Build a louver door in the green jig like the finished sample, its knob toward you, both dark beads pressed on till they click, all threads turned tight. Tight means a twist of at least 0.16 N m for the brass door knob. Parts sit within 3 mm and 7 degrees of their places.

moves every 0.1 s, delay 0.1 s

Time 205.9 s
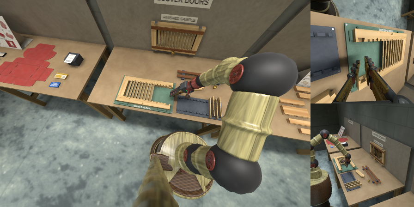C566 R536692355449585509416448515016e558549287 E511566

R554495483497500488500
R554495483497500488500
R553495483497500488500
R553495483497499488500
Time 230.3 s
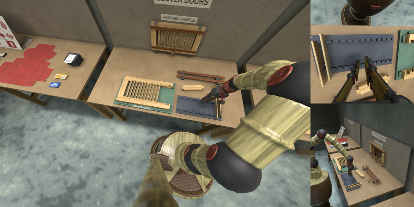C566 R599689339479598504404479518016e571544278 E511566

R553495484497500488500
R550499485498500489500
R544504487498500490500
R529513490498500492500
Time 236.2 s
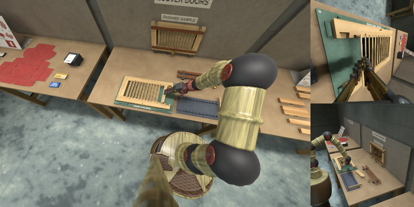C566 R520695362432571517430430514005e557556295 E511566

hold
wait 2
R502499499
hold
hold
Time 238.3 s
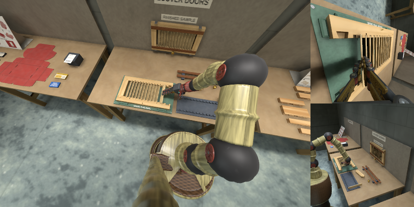C566 R516699363431571516431429513005e556560299 E511566

R492508502498498500500
R495504501
R498501499
hold
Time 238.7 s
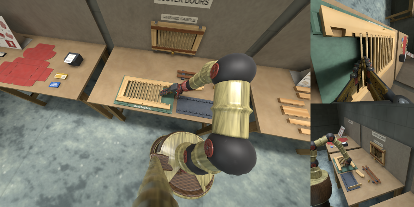C566 R512703363430571512431429513005e555563303 E511566

hold
R500499499
hold
hold
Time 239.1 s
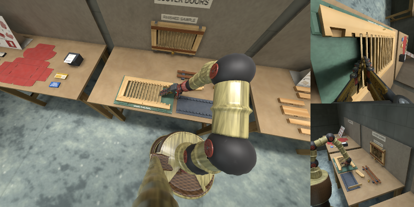C566 R512704364430571513431429513005e554563303 E511566

R501498499
R501498499500500501510
R501498499500500501507
hold
hold
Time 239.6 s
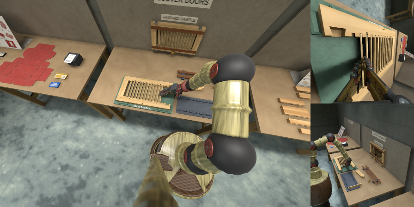C566 R512704364430570513431429513005e555564304 E511566

hold
hold
hold
hold
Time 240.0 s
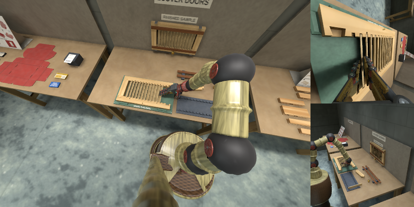C566 R512704364430570513431429513013e555564304 E511566

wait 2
R503496498
R507492497
R515485496500500499500
R525479494
R537479491499499497500
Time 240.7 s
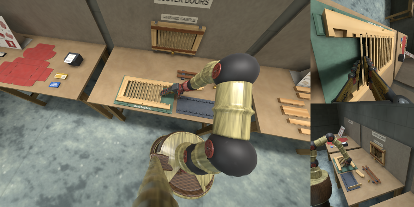C566 R515701363430571513431429514013e556561301 E511566

R547483488498499494503
R552489487498500491500
R554494487498500489500
R554496486497500489500
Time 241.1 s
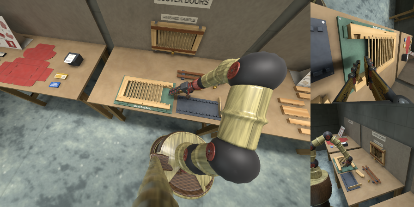C566 R534694359436576512425435514013e562554294 E511566

R554496486497500489500
R554496486498499488500
R554496486498499488500
R554496485497500488500
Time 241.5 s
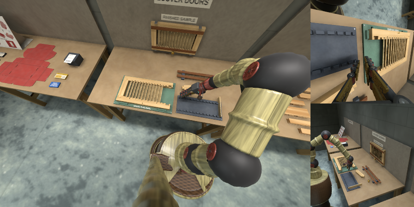C566 R557692354449585509416448516016e567550288 E511566

R554496486497500488500
R554495486497500489500
R554495486497500489500
R554496486498499488500
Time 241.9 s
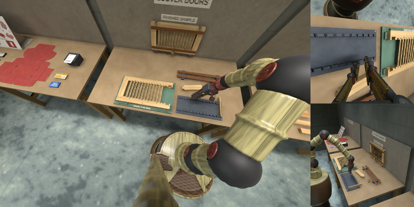C566 R580691348462592507409462517016e571547284 E511566

R554496486498500488500
R554495486497500488500
R554495487497500488500
R554496487498500488500
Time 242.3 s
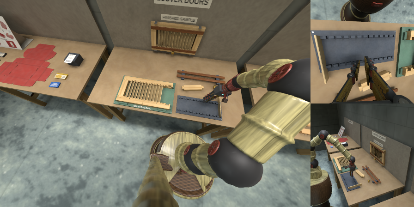C566 R603689343477597504404477518016e576546281 E511566

R553496486498500488500
R550498486497500489500
R544504488498500490500
R529513493498500492500
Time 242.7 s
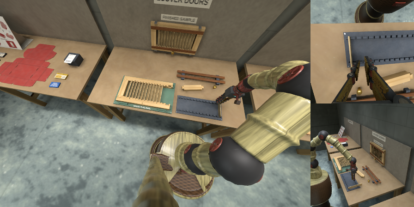C566 R626688337492600501402492518016e580547280 E511566

R514519496
R504516498
R501508499
hold
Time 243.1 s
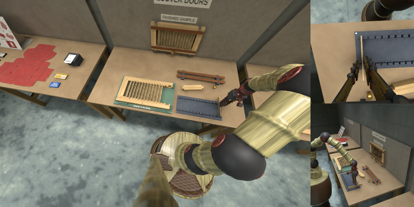C566 R634695335499600499402499518016e585551282 E511566

hold
hold
hold
hold
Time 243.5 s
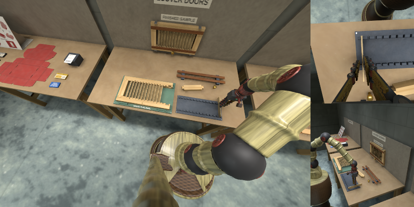C566 R634696335499600500402499518016e585551283 E511566

hold
R498498500
R497498500
hold
hold
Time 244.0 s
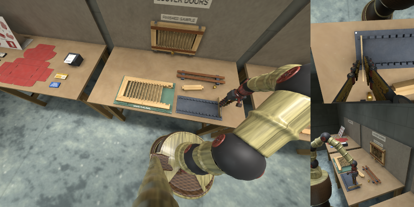C566 R634696336499600499402499518016e585551283 E511566

hold
R499502499
R498506499500499499500
R498511499
R498514499501500499484
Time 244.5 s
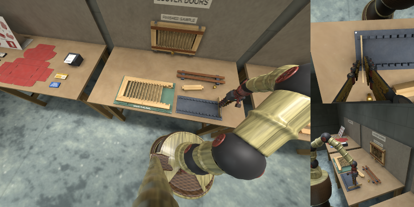C566 R634698336500600499402500517016e585552283 E511566

R499512499
R499507499500500500500
hold
hold
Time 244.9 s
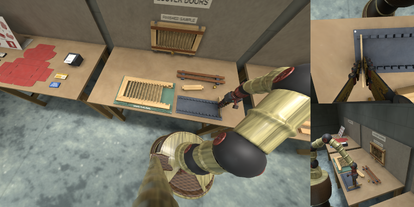C566 R634703335500600500402500518007e587554285 E511566

hold
hold
R499495499
R499489499
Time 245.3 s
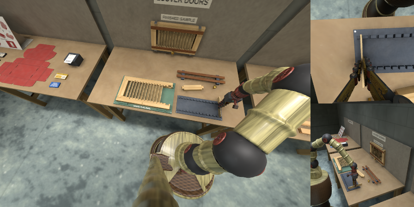C566 R634703335500600500402500518005e587554285 E511566

R498477500
R495467500500500501500
R480467504501500504500
R463475507502500508500
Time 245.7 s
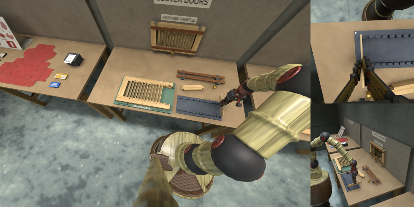C566 R632693336499600500402499518005e583550282 E511566

R451486511502500511500
R446494513503501513500
R444500513503501513500
R443500513504500513500
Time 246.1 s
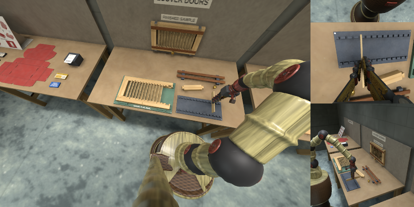C566 R612688341485599504403484519005e577546280 E511566

R443499513504500514500
R443498512504500514500
R443499512503500514500
R443500512503501513500
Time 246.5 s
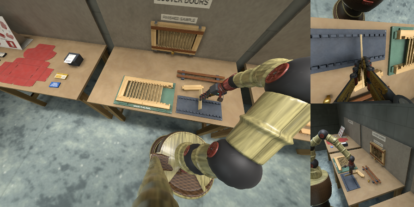C566 R588688347467594508408466517005e573546281 E511566

R444499513504501513500
R444499513504500514500
R444499512504500514500
R444499512504501513500
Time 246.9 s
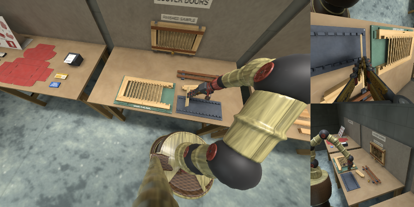C566 R563688352450586512416449516005e569547284 E511566

R445499512504501513500
R446499512504500513500
R451503510503500512500
R457507509502501509500
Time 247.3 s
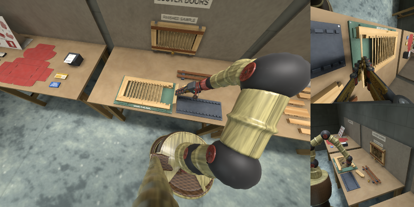C566 R540689358436576516426435514005e564550289 E511566

R468511506502501506500
R478512503
R488509501
R495505500
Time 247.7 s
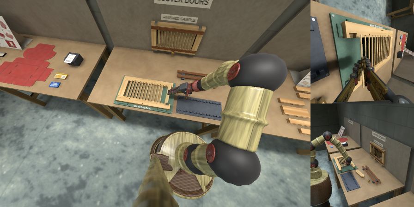C566 R527694360432571517430429513005e561555294 E511566

hold
hold
R500498499
hold
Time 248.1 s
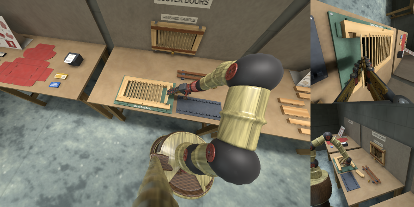C566 R527695361432571518431429514005e561556295 E511566

hold
hold
R502499498
hold
R502499498
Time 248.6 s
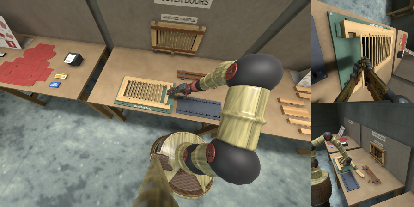C566 R527695361432571518430429514005e561556295 E511566

hold
hold
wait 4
R498500500
R496502500500500501500
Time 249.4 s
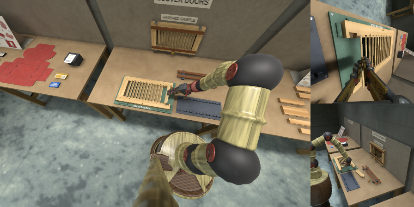C566 R527695361432571518430429514005e561556295 E511566

R495503499
R495504498
R495504498
R494504499500500500500
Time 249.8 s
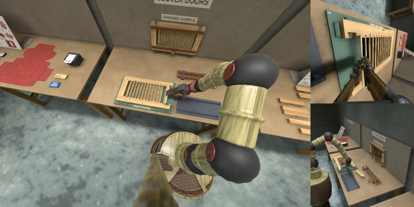C566 R525697361431570517431429514005e560558297 E511566

R493506501499499500500
R490509502498498501500
R489510502498498501500
R491508502498498500500
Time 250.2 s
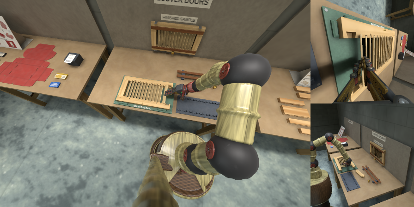C566 R521700362431570515431429513005e559560300 E511566

R494504501
R498501500
R500499499
hold
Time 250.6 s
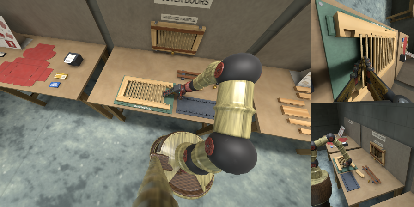C566 R519703362430571512430429513005e558563303 E511566

hold
R500498499500500501510
R500498499500500501507
hold
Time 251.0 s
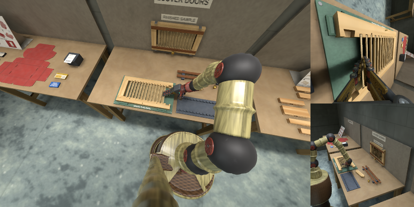C566 R518704362430570513431429513005e558563303 E511566

hold
hold
hold
hold
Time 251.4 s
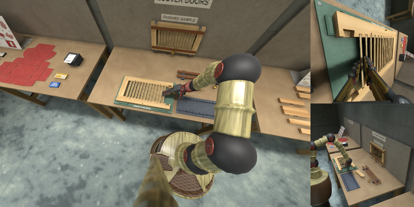C566 R518703362430570512431429513013e558563303 E511566

hold
R503496498
R507493497
R515485497
R522479497499501499500
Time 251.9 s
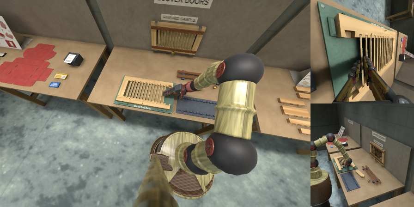C566 R520702362430570512431429514013e559562302 E511566

R528478499497506497500
R530482502494511495540
R529487507493514494540
R526492509492515494540
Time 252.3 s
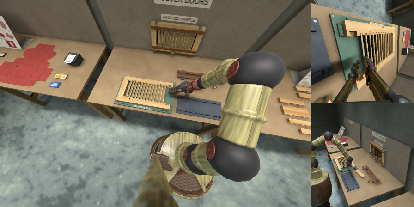C566 R532694363435574516430433525013e561555296 E511566

R525494510492515493540
R524494509492515493540
R524493508492515493540
R524493508492515493534
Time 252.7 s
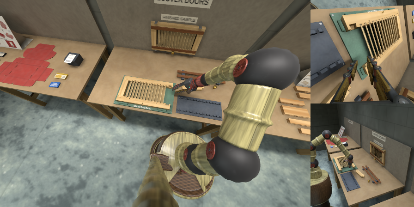C566 R542692367447582520432445549037e562551293 E511566

R524493509492516493500
R524494509492516493500
R525494508492515493500
R525494508492515493500
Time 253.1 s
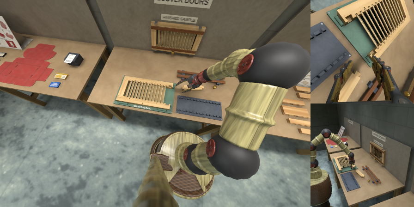C566 R553689372461590521441458569066e562547292 E511566

R524494508493515493500
R524494508493515492500
R524494508492515493500
R524494508492515493500
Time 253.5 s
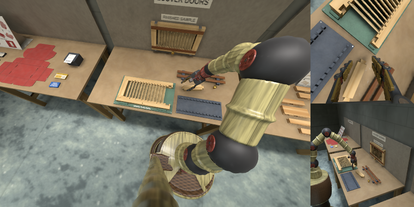C566 R563687376475595518456472585066e561545293 E511566

R524494507492515493500
R523494507492515493500
R524494508492515493500
R524494507492515493500
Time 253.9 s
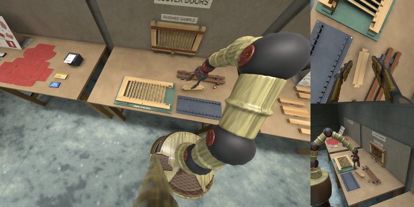C566 R574685379488599511475487596066e562545297 E511566

R523495507493515493500
R521499506493513493500
R515508504495509495500
R508517502497505497500
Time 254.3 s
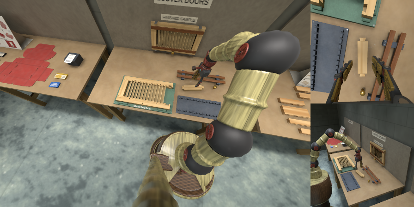C566 R583684383498600502494498600066e563548302 E511566

R503515500
R501507499
R500501498
hold
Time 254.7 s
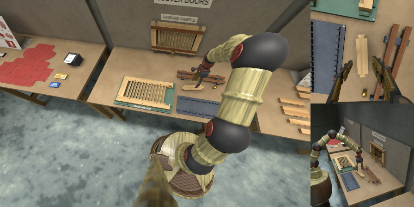C566 R584690383500600500497500600066e564551306 E511566

R501499498500501500500
R501499499
R500499499500500500500
hold
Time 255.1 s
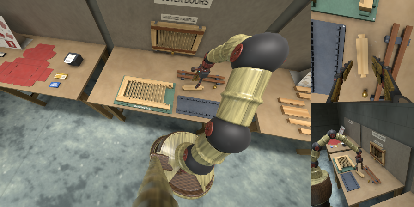C566 R584690383500600500498500600066e564551307 E511566

hold
hold
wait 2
R500502499
R500506499
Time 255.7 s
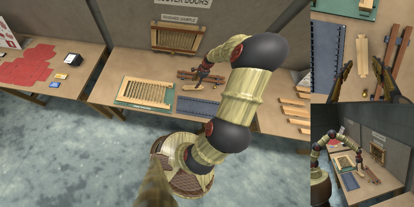C566 R584690383500600500497500600066e564551306 E511566

R500515499
R500522500
R500524500
R500520499500500500460
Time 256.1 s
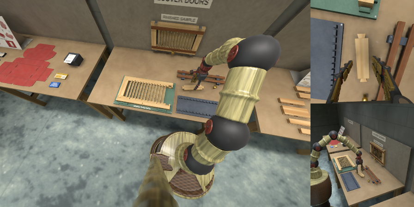C566 R584698384500600499497501600066e565555310 E511566

R500512499501500500460
R500506498501500500460
R501501498
R501499499500500500460
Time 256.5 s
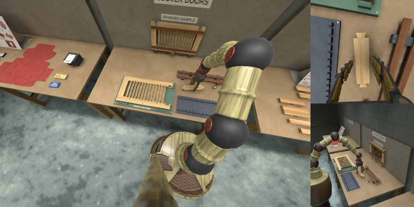C566 R584704383500600500497500600060e566558313 E511566

R501498499500500500460
R500499499500500500460
R500499499500500500490
R500499499500500500490
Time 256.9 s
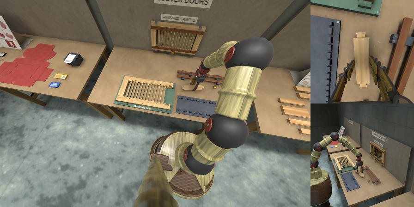C566 R584704383500600500497500600049e566558313 E511566

R500499499500500500490
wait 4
R500495499
R500490499
R500479499
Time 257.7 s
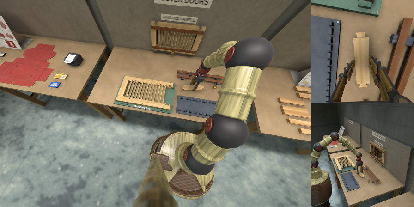C566 R584704383500600500497500600049e566558313 E511566

R499470498500499500500
R493466496500495500500
R485469493500490500500
R479480491500486500500
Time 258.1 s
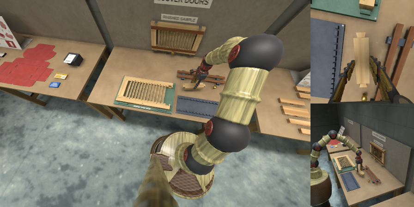C566 R583693383500600500494500600049e563552307 E511566

R475491490500483500500
R474498489499482500500
R473497489499482500500
R473497488500482501500
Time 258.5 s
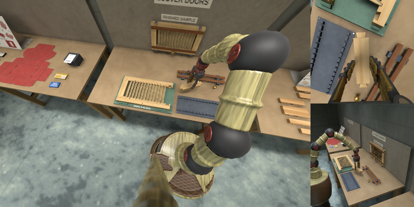C566 R573688379501600500470500596049e558548302 E511566

R474496488500482501500
R474496487500482501500
R474496489500482501500
R474497489499482501500
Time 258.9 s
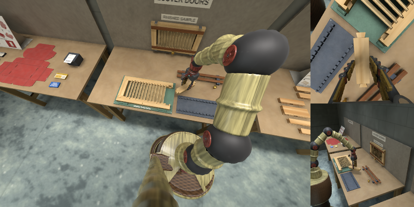C566 R561687374501600500445500584049e553545298 E511566

R474496489499482500500
R474496488500482500500
R474497488500482501500
R474496488500482501500
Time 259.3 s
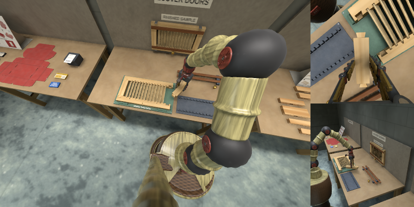C566 R549687370501600500424501565049e548543295 E511566

R474497488500482501500
R474497488500483501500
R475496489500483501500
R476496489500483501500
